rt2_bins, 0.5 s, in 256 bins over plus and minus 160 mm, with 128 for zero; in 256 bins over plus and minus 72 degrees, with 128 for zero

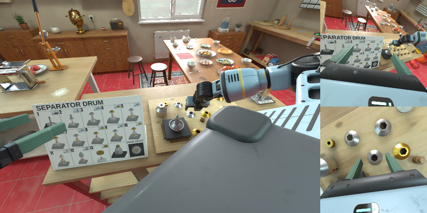R 413 -522 72, 33 -25 -91, -62 -78 0, 67. L 415 55 376, 49 -79 -38, -82 -57 12, 110. Base. Head -38 44. Camera 127 -51 584, 57 -44 -69, -62 -79 0

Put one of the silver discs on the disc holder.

0 130 127 106 128 128 128 99 128 128 128 128 128 128 0 128 128 128 128 128
